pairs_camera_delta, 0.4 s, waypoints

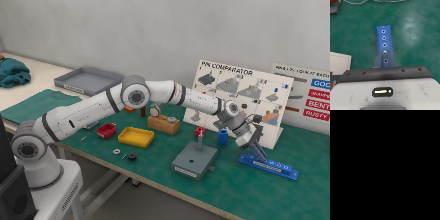R 379 181 1121, 61 79 1, -51 41 -76, 13. Camera 746, 0 -87 -49

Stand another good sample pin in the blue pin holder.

position x=-9 y=-44 z=-19 rotation rx=+0.0 ry=+0.5 rz=+0.2 grip=+12
